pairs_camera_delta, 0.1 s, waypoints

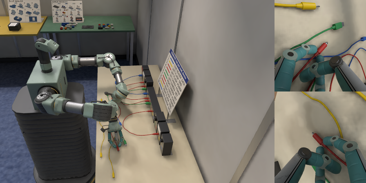R -124 337 1385, 18 98 -7, -25 12 96, 23, tips 0 28 103, 13 7 146, -13 7 147. L -187 59 1741, -37 22 90, -34 -94 9, 24, tips 0 -28 103, 14 -8 147, -13 -8 147. Base. Camera 1127, 4 -80 -60

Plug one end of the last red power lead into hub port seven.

R: position x=+1 y=+5 z=+0 rotation rx=+0.8 ry=-0.3 rz=+0.3 grip=+1 thumb thumb_x=+0 thumb_y=+0 thumb_z=+0 index index_x=+1 index_y=+1 index_z=-1 middle middle_x=+0 middle_y=+1 middle_z=+0 | L: position x=-7 y=+2 z=-1 rotation rx=+0.4 ry=-6.4 rz=-4.8 grip=+1 thumb thumb_x=+0 thumb_y=+0 thumb_z=+0 index index_x=+1 index_y=+0 index_z=-1 middle middle_x=-1 middle_y=-1 middle_z=-1 | base forward=+0 left=+1 turn_left=+0.0
